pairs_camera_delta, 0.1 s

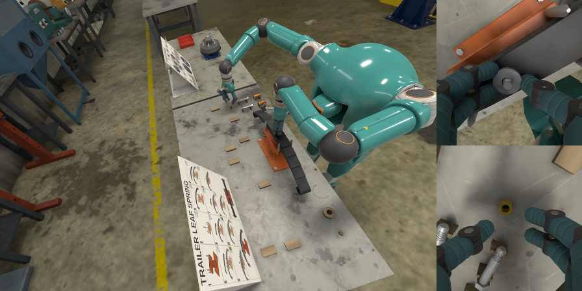R 76 -286 1261, 16 61 77, -70 -49 53, 30, tips 0 -24 145, 12 23 147, -12 23 147. L 274 -76 898, 14 62 77, 34 -76 55, 19, tips 0 18 145, 12 -18 147, -12 -17 146. Base. Camera 864, -17 -62 -77

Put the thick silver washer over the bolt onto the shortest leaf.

R: position x=+0 y=+1 z=+1 rotation rx=+0.0 ry=-0.2 rz=-0.2 grip=+1 thumb thumb_x=+0 thumb_y=+0 thumb_z=+0 index index_x=+0 index_y=+0 index_z=+0 middle middle_x=+0 middle_y=+0 middle_z=+0 | L: position x=+0 y=+0 z=+0 grip=-15 thumb thumb_x=+0 thumb_y=-7 thumb_z=-2 index index_x=+0 index_y=+7 index_z=-2 middle middle_x=+0 middle_y=+6 middle_z=-2 | base forward=+0 left=+0 turn_left=+0.0
